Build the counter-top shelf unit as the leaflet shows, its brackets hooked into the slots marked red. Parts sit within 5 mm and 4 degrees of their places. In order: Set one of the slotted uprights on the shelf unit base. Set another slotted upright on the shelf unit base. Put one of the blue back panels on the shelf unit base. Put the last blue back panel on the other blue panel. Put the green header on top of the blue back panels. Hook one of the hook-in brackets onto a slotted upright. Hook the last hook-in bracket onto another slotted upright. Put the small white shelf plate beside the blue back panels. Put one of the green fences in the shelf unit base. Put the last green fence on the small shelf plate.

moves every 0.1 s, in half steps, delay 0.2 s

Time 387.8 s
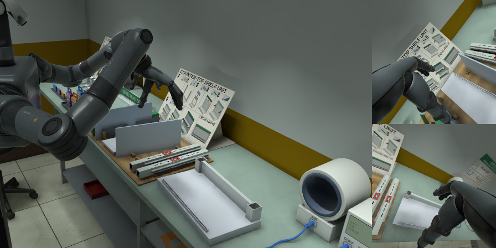C524 R481605526500600500598500521096t517487622i529606624m506607625r482607621e427599448 L459627636500600500402500480096t517513622i529394623m506393625r482393621e368630667

hold
R500494500 L500494500
R500480500e500482500 L500480500e500482500
R500464500e500464500 L500464500e500464500
R498458499e500456500 L498456499e500456500
R498462499e498460499 L498462499e497460501
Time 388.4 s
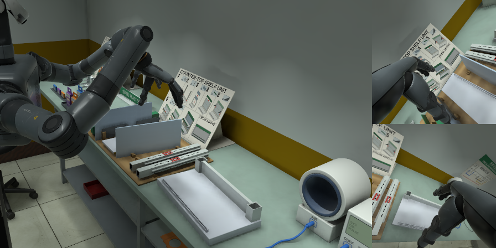C524 R481599526500600500598500521096t517487622i529606624m506607625r482607621e428595448 L459621636500600500402500480096t517513622i529394623m506393625r482393621e368626667

R500474500e498472499 L500474500e497472501
hold
hold
hold
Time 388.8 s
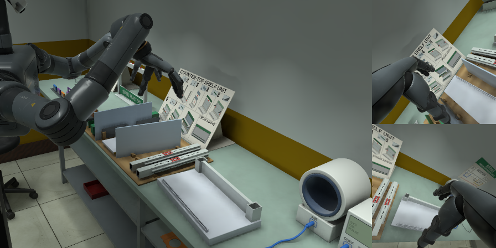C524 R481595526500600500598500521096t517487622i529606624m506607625r482607621e427589448 L459617636500600500402500480096t517513622i529394623m506393625r482393621e368620667

hold
hold
B500500499
L500500500 B500500494
B500500485
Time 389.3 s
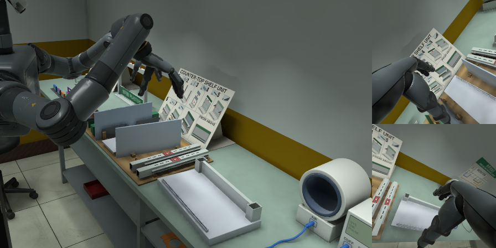C524 R481595526500600500598500521096t517487622i529606624m506607625r482607621e427589448 L459617636501600500402501480096t517513622i529394623m506393625r482393621e368620667

B500500474
R500500496 B500500465
R498500495 L500498496 B500500458
B500500451
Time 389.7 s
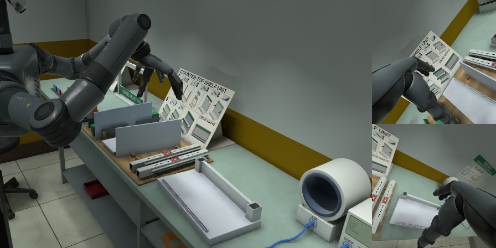C524 R480595519500600500599500516096t517487622i529606624m506607625r482607621e421589442 L464617630501600500401500485096t517513622i529394623m506393625r482393621e376620664

L501500498 B500500444
R501500498 L501500498 B500500438
B500500433
R499500498 B500500428
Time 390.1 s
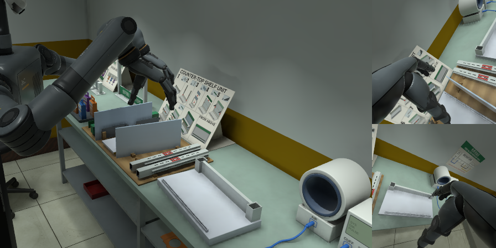C524 R474595497500600500600500501096t517487622i529606624m506607625r482607621e403589430 L476617609500600500400500501096t517513622i529394623m506393625r482393621e396620657

B500500424
B500500421
R498498500 B500500419
L500500498 B500500418
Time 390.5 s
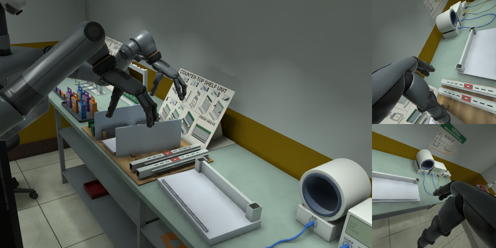C524 R458595464500600500597500476096t517487622i529606623m506607625r482607621e375589418 L488617572500600500403500526096t517513622i529394623m506393625r482393621e420620641

B500500418
B500500419
B500500421
L498498502 B500500424
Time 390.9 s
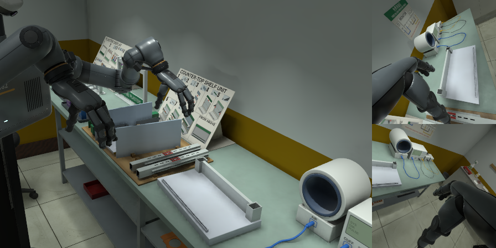C524 R438595440500600500589500455096t517487622i529606623m506607625r482607621e343589413 L490617539500600500411500546096t517513622i529394623m506393625r482393621e441620618

B500500428
B500500433
B500500439
L501500502 B500500446
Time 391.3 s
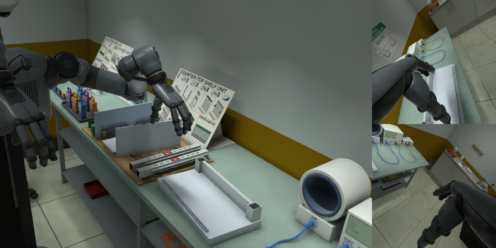C524 R412595420500600500577500436096t517487622i529606623m506607625r482607621e314589415 L485617505500600500424500565096t517513622i529394623m506393625r482393621e455620593

R501500502 B500500453
B500500461
L502500503 B500500469
R503500501 B500500477
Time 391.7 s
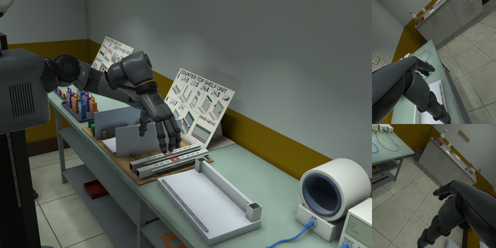C524 R390595410500600500565500424096t517487622i529606623m506607625r482607621e295589420 L476617480500600500436500577096t517513622i529394623m506393625r482393621e461620576

B500500486
R504500502 L500500503
B505500500
R501498502 B514500501
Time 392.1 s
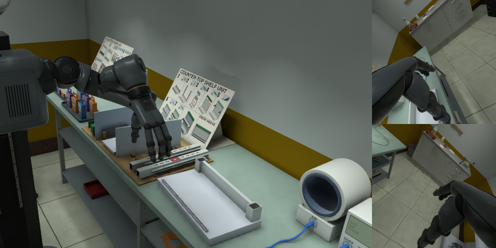C524 R384595407500600500561500421096t517487622i529606623m506607625r482607621e290589423 L473617474500600500440500580096t517513622i529394623m506393625r482393621e463620570

L503502498 B525500500
B534500500
B543500500
B550500500
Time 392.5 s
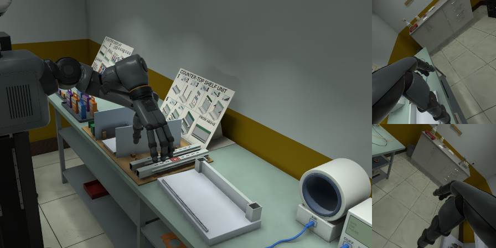C524 R388594402500600499561499421096t517487622i529606624m506607625r482607621e296589415 L478617469501600499440501580096t517513622i529394623m506393625r482393621e468620562

B556500500
B561500500
B564500500
B566500500
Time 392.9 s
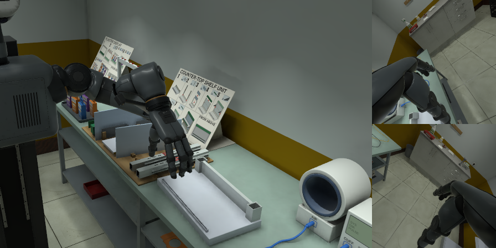C524 R402594383500600500561500421096t517487622i529606623m506607625r482607621e311589395 L492617450500600499440501580096t517513622i529394623m506393625r482393621e483620543

B566500500
B563500500
B559500500
B555500500
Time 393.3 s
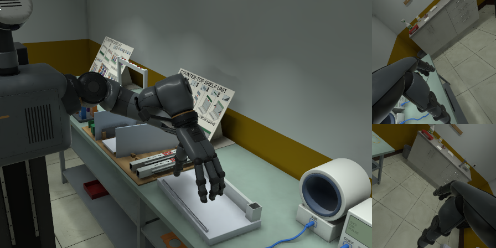C524 R422595357500600500561500421096t517487622i529606623m506607625r482607621e328589373 L512617424500600500440500580096t517513622i529394623m506393625r482393621e500620520

B549500500
B541500500
B532500500
B523500500
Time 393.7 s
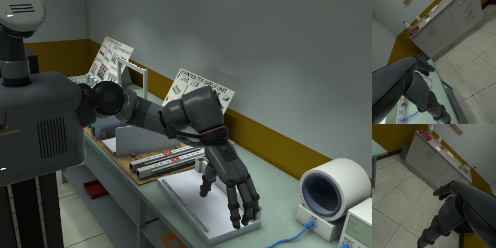C524 R435595339500600500561500421096t517487622i529606623m506607625r482607621e341589355 L525617406500600500440500580096t517513622i529394623m506393625r482393621e514620503

B512500500
L496496505 B503500501
B500500506
B500500513
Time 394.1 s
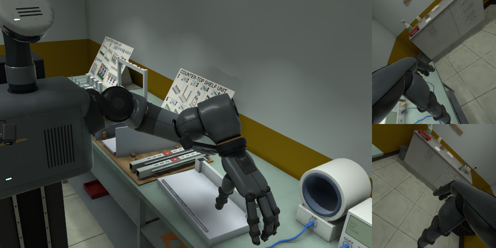C524 R439595334500600500561500421096t517487622i529606623m506607625r482607621e345589350 L529617401500600500440500580096t517513622i529394623m506393625r482393621e517620498

B500500522
R506502498 B500500529
L504502502 B500500536
B500500542
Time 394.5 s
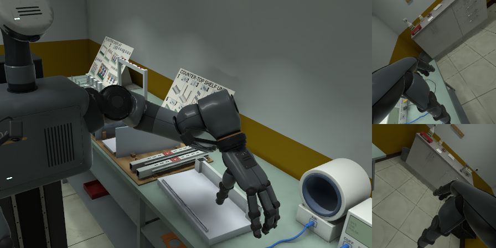C524 R445595337500600500565500424096t517487622i529606623m506607625r482607621e352589347 L531617408500600500436500577096t517513622i529394623m506393625r482393621e516620505

B500500548
R499500503 B500500554
L501500502 B500500559
R503500501 B500500564
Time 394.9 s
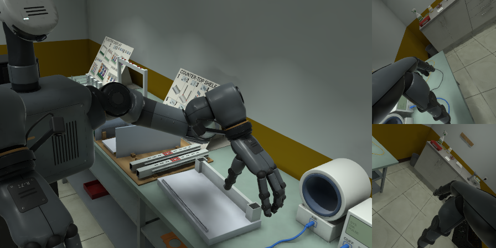C524 R465595347500600500576500435096t517487622i529606623m506607625r482607621e370589343 L539617431500600500425501566096t517513622i529394623m506393625r482393621e509620522

B500500569
B500500573
B500500576
B500500579
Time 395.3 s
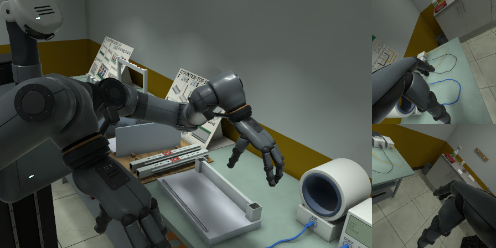C524 R490595364500600500588500452096t517487622i529606623m506607625r482607621e397589341 L545617461500600500413500549096t517513622i529394623m506393625r482393621e496620545

B500500582
R500500502 B500500584
B500500584
L498500502 B500500584
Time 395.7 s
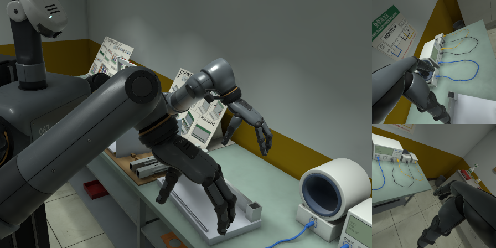C524 R513595391500600500597500474096t517487622i529606623m506607625r482607621e429589346 L543617499500600500404500527096t517513622i529394623m506393625r482393621e475620568

B500500583
B500500583
B500500581
B500500578
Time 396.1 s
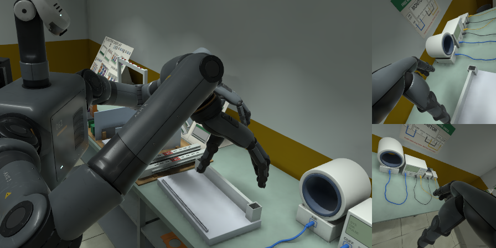C524 R528595419500600500600500496096t517487622i529606623m506607625r482607621e460589359 L533617531500600500400500505096t517513622i529394623m506393625r482393621e448620585

B500500575
B500500571
B500500567
L501498498 B500500562
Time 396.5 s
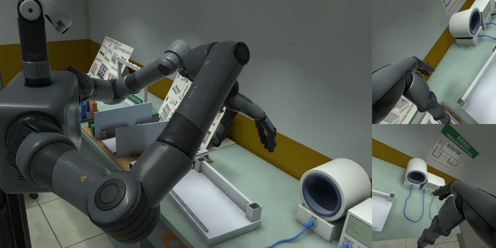C524 R536595456500600500597500523096t517487622i529606623m506607625r482607621e484589377 L512617565500600500402500479096t517513622i529394623m506393625r482393621e421620595

R499498497 B500500557
B500500551
R500500497 B500500545
B500500538
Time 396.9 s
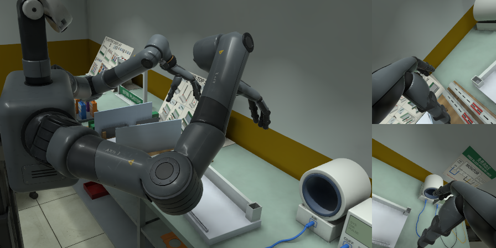C524 R537595479500600500593500538096t517487622i529606623m506607625r482607621e499589394 L496617583500600500407500464096t517513622i529394623m506393625r482393621e399620597

B500500531
R500500497 L501500499 B500500524
B500500518
R501500496 L503500497 B500500510
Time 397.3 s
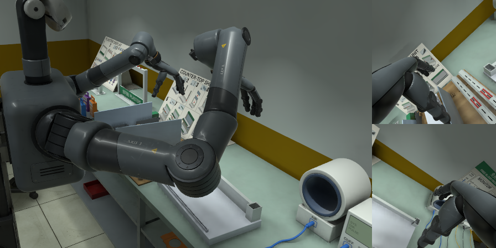C524 R535595494500600500588500548096t517487622i529606623m506607625r482607621e506589405 L483617593501600500411500453096t517513622i529394623m506393625r482393621e386620597

hold
hold
B500500500
E489496
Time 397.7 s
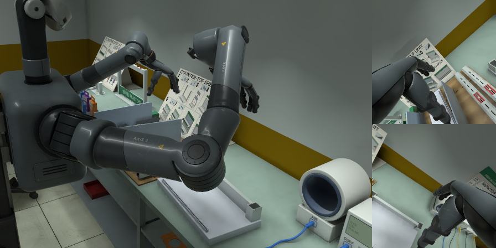C524 R535595498500600500587500550096t517487622i529606623m506607625r482607621e507589406 L480617595501600500413500451096t517513622i529394623m506393625r482393621e384620597

E467487
E445478
E439476
E455482
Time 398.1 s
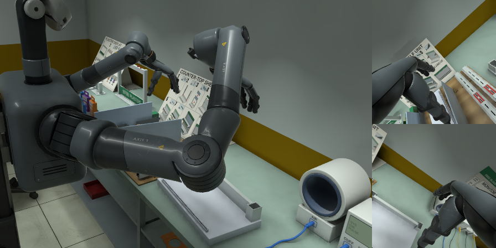C524 R535595498500600500587500550096t517487622i529606623m506607625r482607621e507589406 L480617595500600500413500451096t517513622i529394623m506393625r482393621e384620597

hold
hold
hold
hold
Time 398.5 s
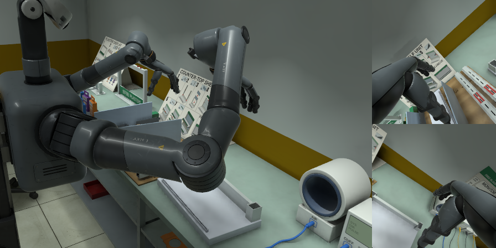C524 R535595498500600500587500550096t517487622i529606623m506607625r482607621e507589406 L480617595500600500413500451096t517513622i529394623m506393625r482393621e384620597

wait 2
L498502499500504500500
L497504501500510500500t500498501i500502501m500503500r500503500
L495508501500516500500t500492502i499508501m500508500r501508500
L493512500500520500500t500489501i499511501m500512500r501512500
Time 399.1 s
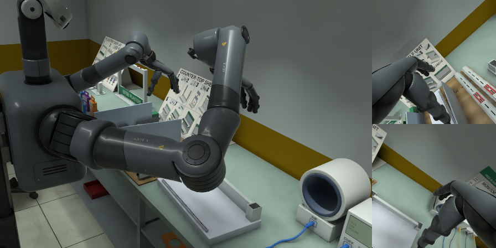C524 R535595498500600500587500550096t517487622i529606623m506607625r482607621e507589406 L480618595500600500411500454096t517512622i529394624m506394625r482394621e383620597

L491514499500526500500t500489501i499512500m500512500r501512500
L490516501500530500500t500488500i499511500m500512500r501512500
L490518501500532500500t500488500i499512500m500512500r501512500
L490518501500532500500t500488500i499512500m500512500r501512500
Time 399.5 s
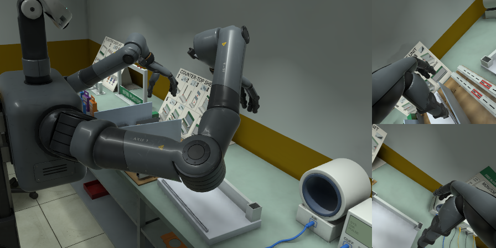C524 R535595498500600500587500550096t517487622i529606623m506607625r482607621e507589406 L478621596500600500404500472074t517499624i528409625m506408625r483408621e379622596

L492516502500532500500t500489500i499512500m500512500r501512500
L493516500500532500500t500490500i499512500m500512500r501512500
L491516499500532500500t500491500i499512500m500512500r501512500
L490518501500532500500t500491500i499511500m500512500r501511500
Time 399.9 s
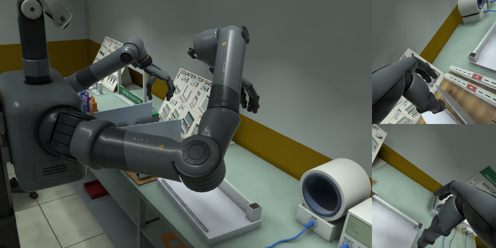C524 R535595498500600500587500550096t517487622i529606623m506607625r482607621e507589406 L477624596501600501400501494048t517486624i526422625m506421625r485422621e376624595

L492518502500532500500t500490500i499506500m500505500r500505500
L492516502500532500500t500498500i500501500m500501500r500504500
L490516501500532500500t500492498i499506498m500504499
L490518501500532500500t500498500i500501500m500502500
